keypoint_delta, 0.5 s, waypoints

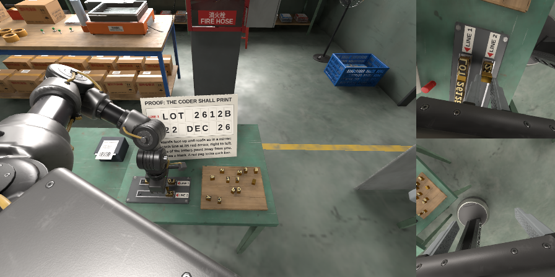R 463 348 119, 0 100 0, 88 0 -47, 110. L -170 678 316, 0 100 0, -2 0 -100, 19. Base. Head 28 50. Camera 744, 0 77 64, 100 0 0

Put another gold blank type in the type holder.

R501500500 L483508499499500509499500491 B500500500 E500500
